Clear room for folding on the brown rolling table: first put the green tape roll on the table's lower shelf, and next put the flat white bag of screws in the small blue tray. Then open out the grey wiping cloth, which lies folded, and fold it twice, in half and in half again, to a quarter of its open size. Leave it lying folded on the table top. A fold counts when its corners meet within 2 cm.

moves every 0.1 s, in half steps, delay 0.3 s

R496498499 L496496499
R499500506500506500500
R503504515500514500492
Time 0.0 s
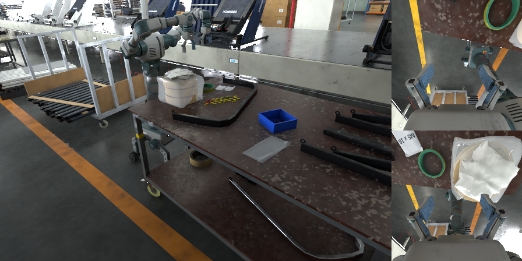C529 R480597712500600500439501421096e409552674 L513602798499600500439499421096e491551874

R508512528500528500500
R514522542500544500486 L498498502
R518526551500554498500
R521528554500560498493
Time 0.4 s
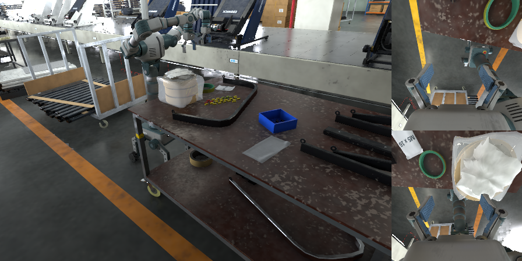C529 R481598714500600500433500426092e410552675 L513602797499600500439499421096e491551874

R521528555500560500500e535490546
R521530557500560500493
R519528557500562498500
R519528555500562498494
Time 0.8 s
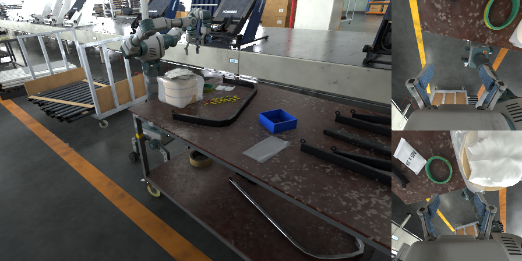C529 R486604725500600500409500459075e417551681 L513603798499600500439499421096e491551874

R520534553500560498500
R518542551500558498496
R514558542500554498500e532512541
R508580530500550498500e532520533
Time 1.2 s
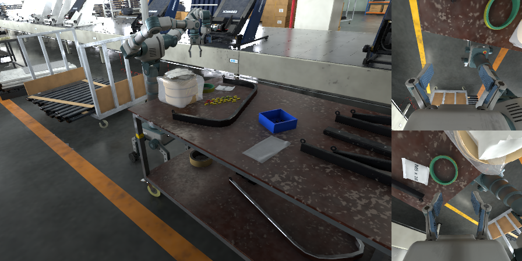C529 R492613739500600500400500510063e426549694 L513602798499600500439499421096e491551874

R504600519500546498497e534532525
R503612515500544498494e536542522
R501612513500542498500e536546522
R502608511500540498500e534548523
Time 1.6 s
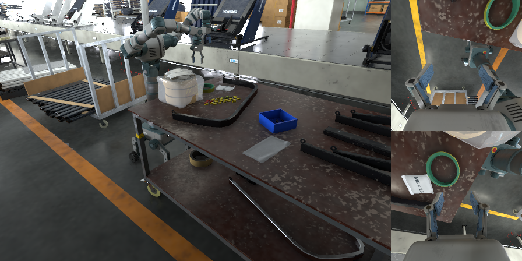C529 R495627746500600500410500543057e431551700 L513602798499600500439499421096e491551874

R500588508500532498500e529550516
R499560506500522498500e522548503
R497530504500512498500e513534497
Re506516499
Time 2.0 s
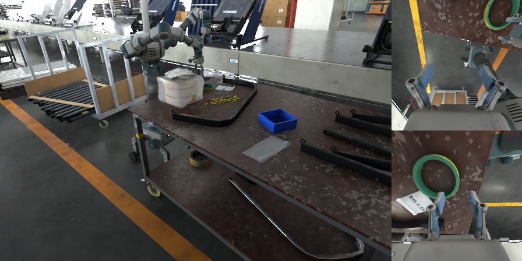C529 R496654749500600500429500570053e439563705 L513603798499600500439499421096e491551874

R496498499
R498496500500500500500
hold
R496498499
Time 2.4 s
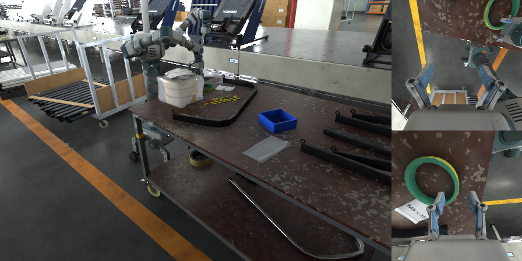C529 R496658750500600500433500574053e440566705 L513602798499600500439499421096e491551874

R496508497
R497524495
R495540497e512546490
R496550497e512552490
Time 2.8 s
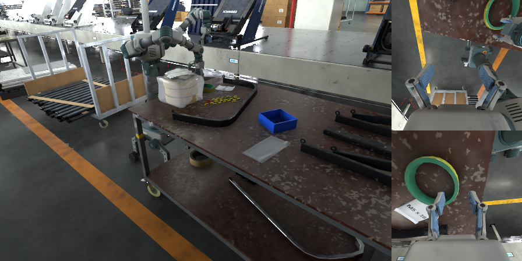C529 R496659749500600500433500574053e441567705 L513602798499600500439499421096e491551874

R496552497e512554492
R496544499500500500487e509550494
R496530499e506540493
R496516499
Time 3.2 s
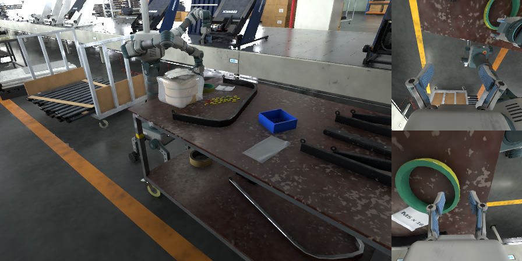C529 R496670749500600500433500574053e443576703 L513603798499600500439499421096e491550874

R498502500
hold
R498496500500500498473
hold
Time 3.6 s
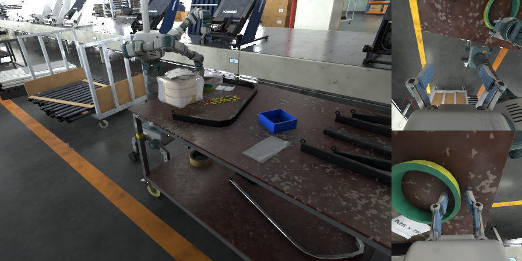C529 R496674749500600500433500574040e443581701 L513602798499600500439499421096e491550874

hold
hold
R496498499500500500487
hold
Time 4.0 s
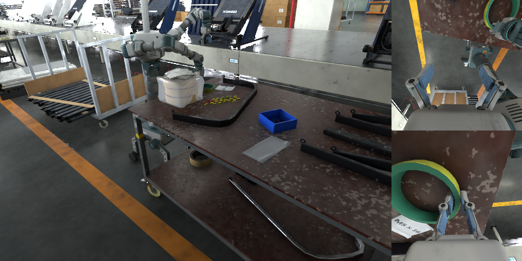C529 R496674749500600500433500574013e443581701 L513602798499600500439499421096e491550874

hold
hold
hold
hold
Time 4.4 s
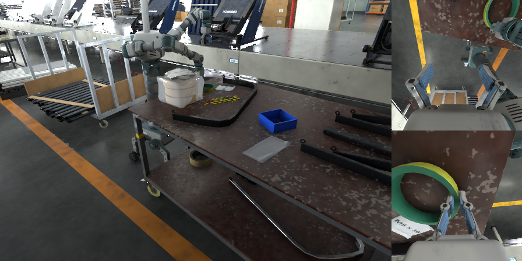C529 R496674749500600500433500574010e443581701 L513602798499600500439499421096e491550874

hold
hold
R496496501
R494494501
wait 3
R498494500
R496482501
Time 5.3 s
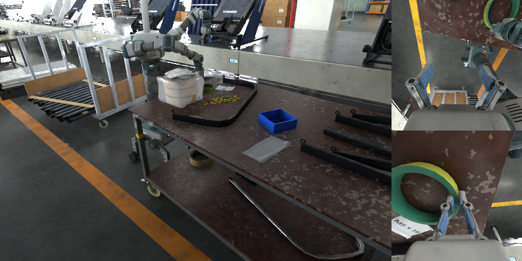C529 R495674749500600500433500574010e443581701 L513602798499600500439499421096e491550874

R491466506
R480456518 L496496499
R467452532
R451460549
R440472561
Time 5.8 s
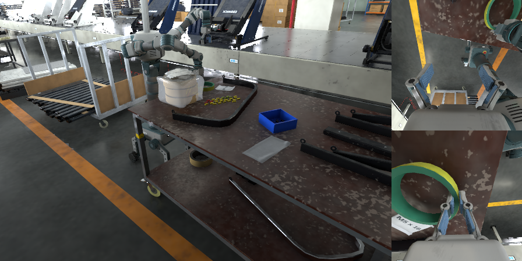C529 R494670750500600500433500574010e443579701 L513602798499600500439499421096e491550874

R445482556
R459486540
R477492520
R491496506
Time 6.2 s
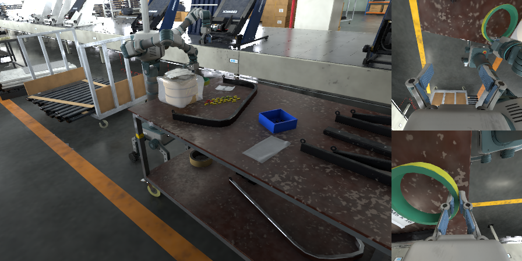C529 R484663761501600500433500574010e442571704 L513602798499600500439499421096e491550874

hold
hold
hold
B494503497
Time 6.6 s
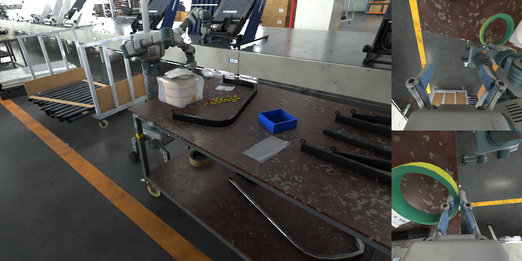C529 R480662765500600500433500574010e442569706 L513602798499600500439499421096e491550874

B483508492
B471515486
B461521481
B453525477
B447527474
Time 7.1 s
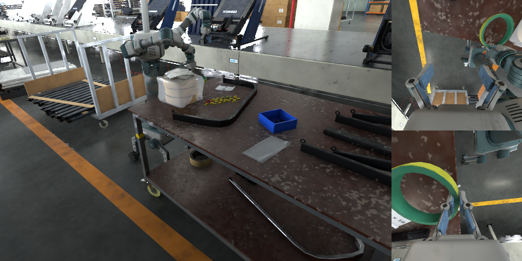C529 R479662766500600501434499575010e439569709 L512603798499600500438500421096e490550876

B445528473
B445528473
B448527475
B453523477
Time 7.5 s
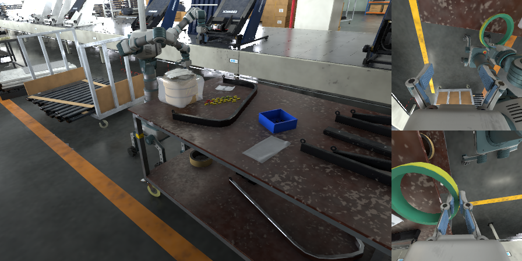C529 R467662784500600500439500580010e421569732 L502602813499600500432499426096e486551894

B462519481
B472514487
B484508492
hold
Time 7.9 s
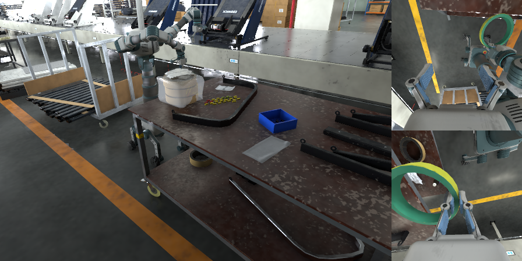C529 R458662800500600500445500583010e410569747 L495602827499600500427499431096e484550905

hold
hold
hold
hold
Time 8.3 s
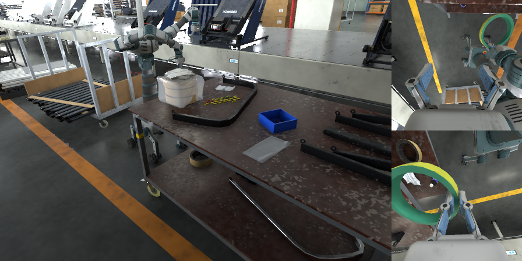C529 R454662806500600500447500585009e405569754 L492603832499600500426499433096e483549909

hold
hold
hold
hold
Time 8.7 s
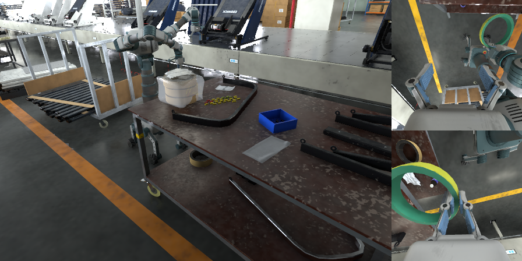C529 R454662805500600500447500585009e405569754 L492602831499600500426500433096e483550910

hold
R484496488500498500500
R467498471500496500500
R445498450500494500500
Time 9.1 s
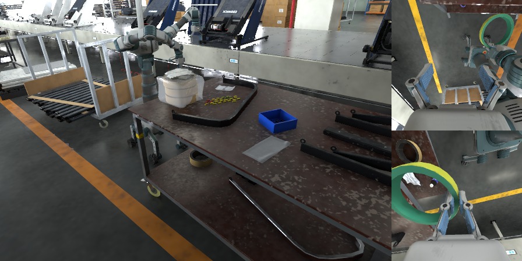C529 R454662805500600500447500585009e405569754 L492603831499600500426499433096e484550910

R428498434500492500500
R416498421500490500500
R411500418500490500500
R409500418498490502500e427482440
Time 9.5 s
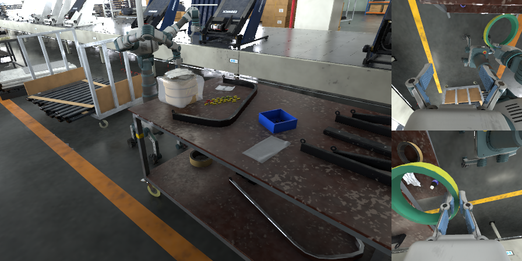C529 R446662797500600500444500583009e397566744 L492603831499600500426499433096e484550910

R411500416498490502500e422482445
R413500416500488502500e412490443
R413504418500490502500e407498446
R413514418498494502500e397526437
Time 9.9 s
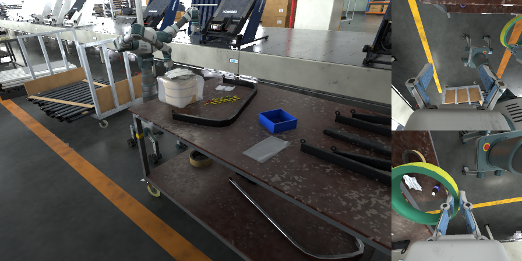C529 R429663782501600500439500579009e385563733 L492602831499600500426499433096e484550910

R415522419498496502500e380566428
R416530421e365598431
R417536419500498500500e355610451
R417540419e351598471
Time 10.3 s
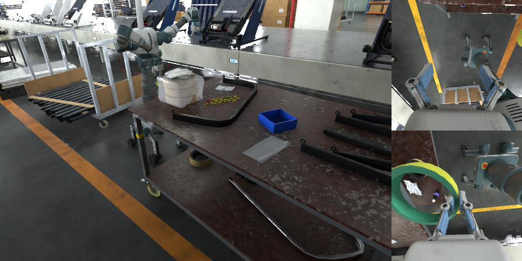C529 R411664764501600500433500575009e363563720 L492602831499600500426499433096e484551910

R417540419e360576495
R417536419e370562514
R417538419e381552524
R417538419e391540532
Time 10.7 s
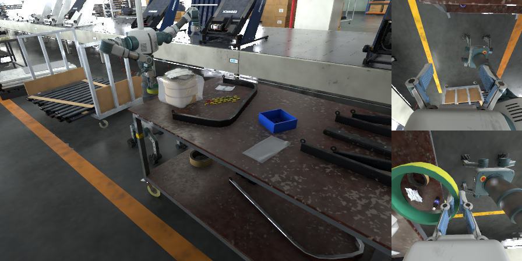C529 R393672747501600501432499573009e330584710 L492602831499600500426499433096e484551911

R420542422e409532534
R432544424
R448552434
R478564448
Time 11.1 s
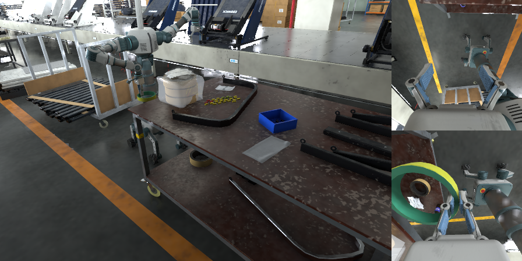C529 R373682728501600501432500574009e298597717 L492602831499600500426499433096e484551911

R506572462
R519560477
R520540490e533526489
R513516499
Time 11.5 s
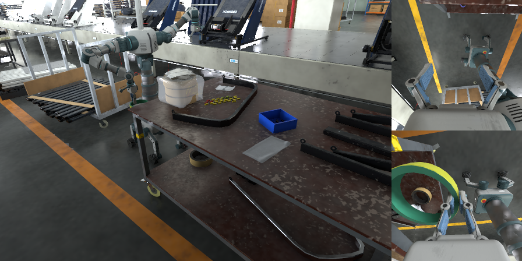C529 R364693716500600501432499574009e295599718 L492602831499600500426499433096e484551911

R504502501
hold
hold
hold
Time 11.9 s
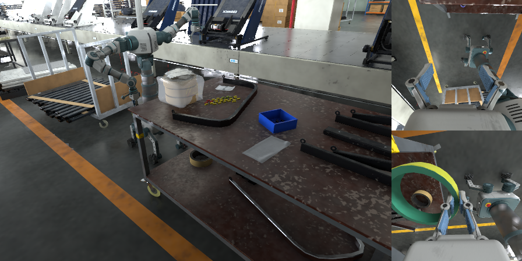C529 R367704712500600501432499574009e302604716 L492602831499600500426499433096e484551910

hold
R501496504
hold
R502496502
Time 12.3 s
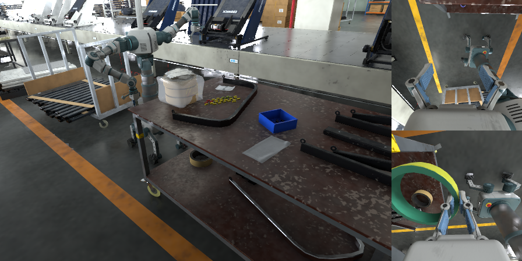C529 R368704712500600500432500574009e302604716 L492602831499600500426499433096e484551910

hold
hold
hold
R498498502 L500500502
R498504502e498516502 L500506502e499504496
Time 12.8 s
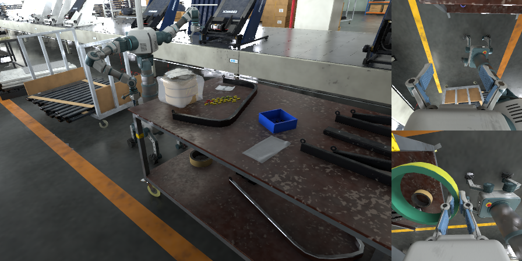C529 R368704712500600500432500574009e302604715 L492602831499600500426499433096e484551910

R500514502e493532503 L500514502e497510495
R500522502e493542503 L500522502e499520496
R500528502e493548503 L500530502e501528496
R498538502e496554501 L500538502e501534494
R498544502e498558500 L498546502e503540495
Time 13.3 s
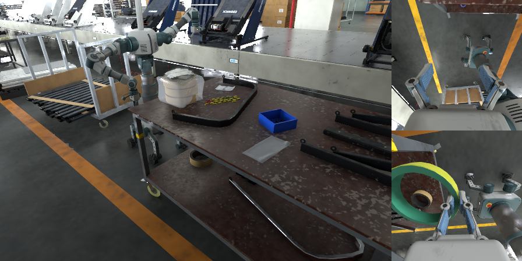C529 R368706713500600501432500574009e301607716 L492605831499600500426499433096e484552910

R500550502500500500500e500560500 L500552502e505544495
R500546502e500556498 L500546502502500500500e507542495
R500538502e498550498 L500538502e506540493
R499538504e498550498 L498538502e505544495
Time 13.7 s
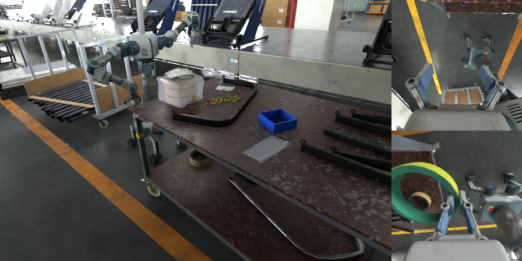C529 R368716713500600501432499574009e300618716 L492615831499600500426499433096e484560910

R498540502e498552498 L498540502e507548497
R498540502e498552498 L500542502500500502500e507548497
R500540502500500500500e498552498 L502542502e507546495
R500542502e500552498 L500542502e507546495
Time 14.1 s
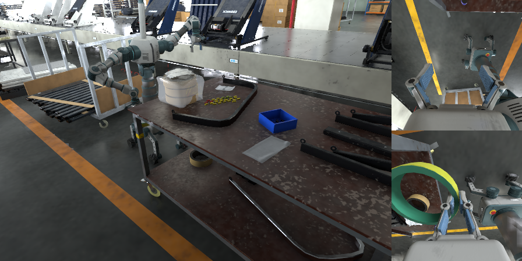C529 R368726713499600501432499574009e299630716 L492625831499600501426500433096e485569910

R500538502e501548496 L498540502e507546495
R500538502e499548496 L500540502e509548496
R500538502e498548498 L500538502e509548496
R498536502e498546498 L500536502e507546495
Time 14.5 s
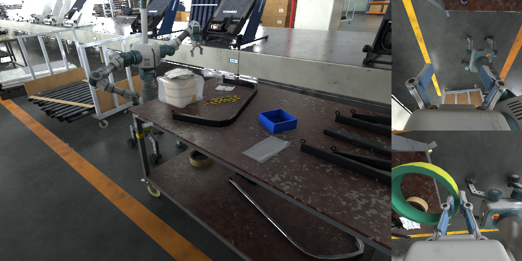C529 R368737713499600501432499574009e298644716 L492636830498600501426499433096e486583910

R498538502e501548496 L497538504e509548496
R500538502500500500500e501546496 L497540504e509548494
R500536502e501544496 L500536502e509544494
R498534500e501542496 L500534502e508542493
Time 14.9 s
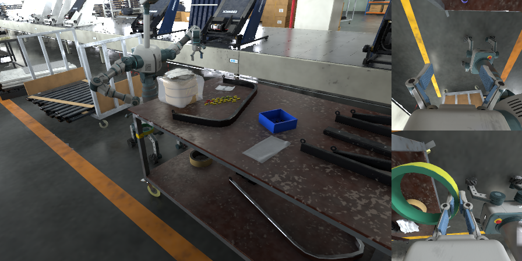C529 R368745713499600501432499574009e298651715 L492644830498600501425499433096e488591910

R500536502e501544496 L500538502e509546494
R500534502e501544494 L500536502e509546494
R500538502e501546494 L500538502e509548494
R500538500e501546494 L497538504e511550494
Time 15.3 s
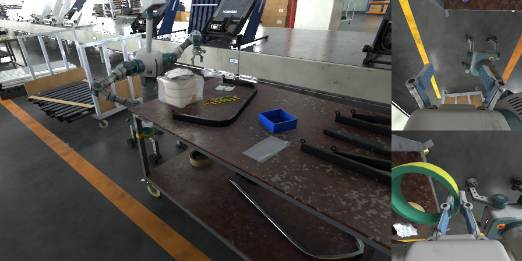C529 R367754713499600501432498574009e297660715 L492652830498600501425499433096e489602910

R500536500e501544496 L497536504e511550494
R500534500e501542496 L497536504e509546494
R500532502e501540494 L500534502e509544494
R500532502e501540494 L500534502e510546492
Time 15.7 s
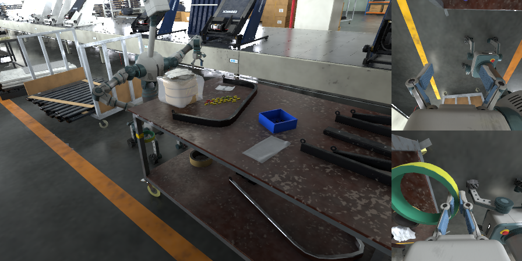C529 R367762713499600501432498574009e297670714 L492661830498600501425499433096e491614910

R500534500e501542496 L497536504e509550494
R500534500e501542496 L497534504e509550496
R500528500498500498500e499540496 L499530504e508546493
R500520498e498534498 L497522504e505540495
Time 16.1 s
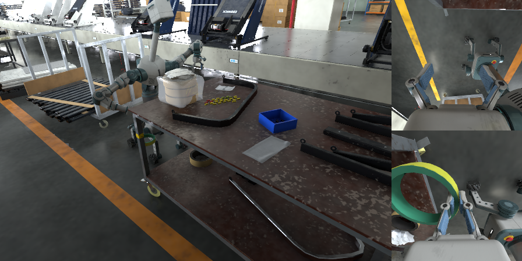C529 R368771713499600501432498574009e297681713 L492670831498600501425499433096e494628909

R502512498e500526498 L497512504498500498500e503526496
R502504498e502516498 L497504504e498506498
R500498500498500498500e500508502
Re502504500
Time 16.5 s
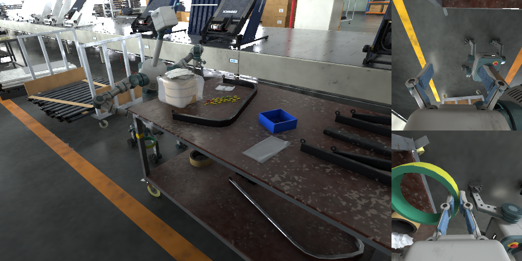C529 R368777713500600501432499574009e296686712 L492676831499600500425499433096e495636909

L500500502
hold
L500498502
R508502500
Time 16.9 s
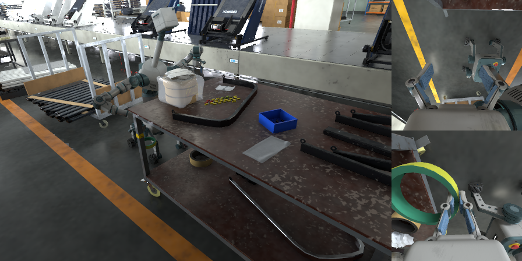C529 R368777712500600500432500574009e296687713 L492676831499600500425500433096e494638910

R524510495
R548522486
R572536476
R592546472498500500500
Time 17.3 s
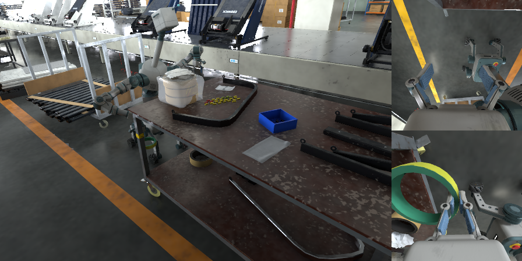C529 R369778712500600500432500574009e296688712 L492676831499600500425499433096e494638910

R603550468
R605552467
R603552466
R598554461
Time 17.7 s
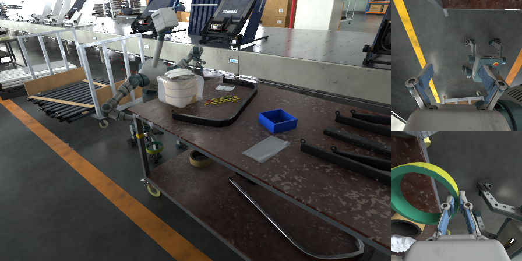C529 R389788705500600501433499574009e313707708 L492676831499600500425500433096e494638909

R590558451
R579560445
R565562442
R545560452
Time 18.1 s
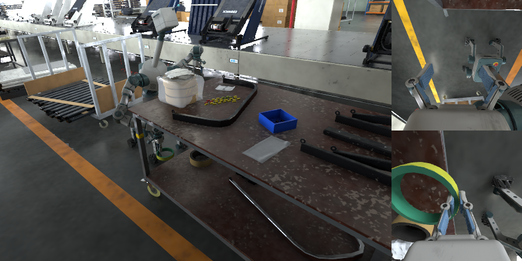C529 R408799698500600501433499574009e330718708 L492676831499600500425500433096e494638910

R525554468
R509542486
R501526494
R498514498
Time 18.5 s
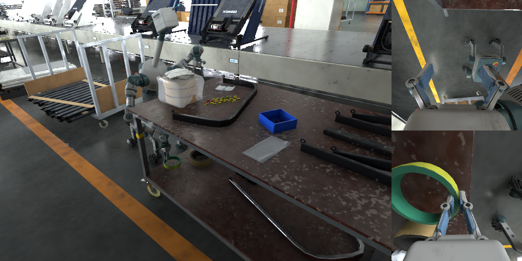C529 R421813687500600501433499574009e350725710 L492676831499600500425499433096e494638910

R498504502498500500500
hold
hold
hold
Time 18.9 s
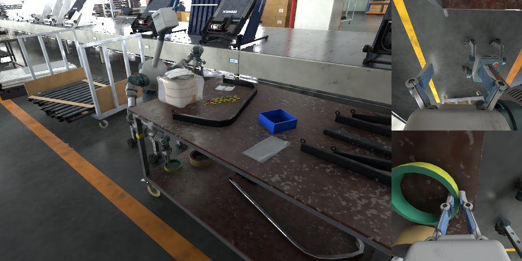C529 R422819686500600500433500574009e355727713 L492676831499600500425499433096e494638910

hold
hold
R498496498
hold
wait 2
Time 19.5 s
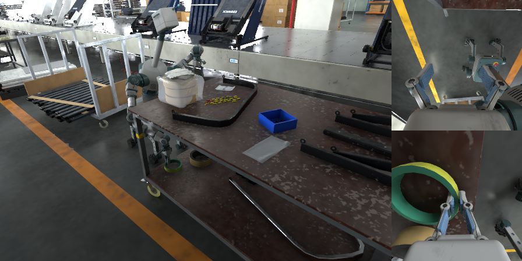C529 R421819685500600500433500574009e355728713 L492676831499600500425499433096e494638910

R500500502
R498504502
R498508502
R500508500
R500508500
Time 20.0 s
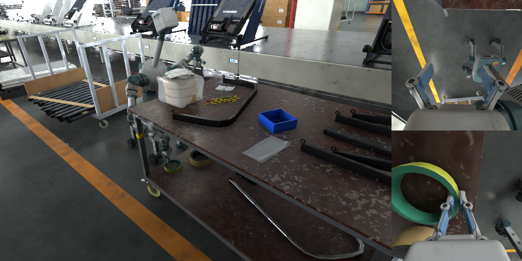C529 R421820685500600500433500574009e355728713 L492676831499600500425499433096e494638910

R498506500
R498508502
R498496502
hold
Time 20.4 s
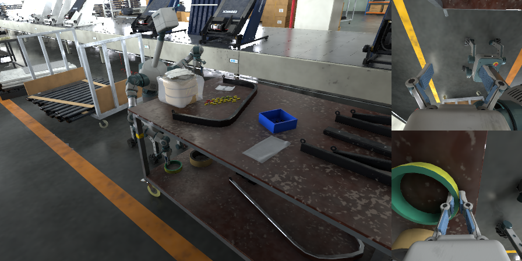C529 R421821685500600500433500574010e356728714 L492676831499600500425499433096e494638910

R500496500
hold
hold
hold
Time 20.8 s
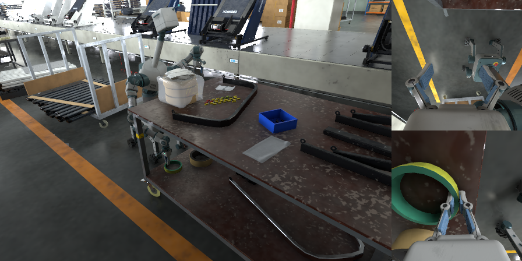C529 R421821685500600500433500574010e356728713 L492676831499600500425499433096e494638909

R500496502500500500510
hold
R498496500500500500527
R498494500
R498484500500500500533
R498462502
R495442503
